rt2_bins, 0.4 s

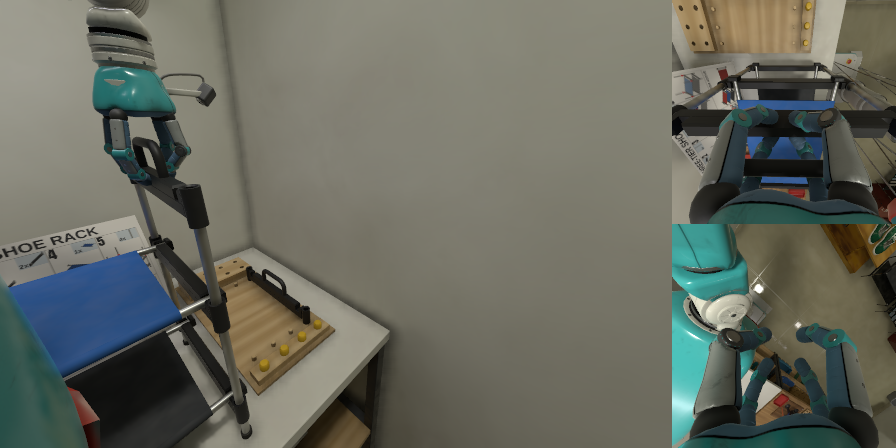R -81 -306 771, -1 -19 -98, -100 0 1, 40, tips 0 -27 123, 27 0 123, 0 27 123, -27 0 123. L 227 486 425, -2 3 -100, 70 -71 -4, 20, tips 0 16 121, 18 0 121, 0 -17 122, -17 0 121. Base. Head 43 23. Camera 143 63 498, 67 63 -39, 68 -73 0

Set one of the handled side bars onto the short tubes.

0 128 128 128 128 128 128 173 128 128 128 128 128 128 128 128 128 128 128 128 128 128 125 128 128 128 244 128 128 128 129 128 128 128 127 128 127 128 128 128 128 128 128 128
